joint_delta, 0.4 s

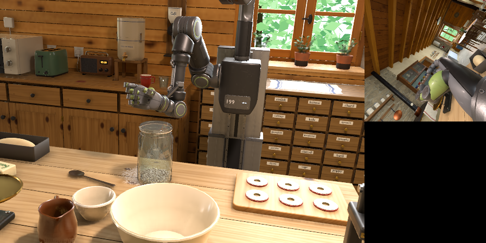R joints 149 10 -12 135 23 103 89, 469 -328 299, 92 -2 38, -8 -98 16, 25, tips 19 23 97, 20 78 97, 6 50 71, -12 46 64, -26 44 58. Torso joints 762. Camera 1614 49 558, -94 -17 -29, -20 98 5

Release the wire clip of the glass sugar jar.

R464478715528765498409501t500500500i500501500m500500500r500500500l500499500 T499
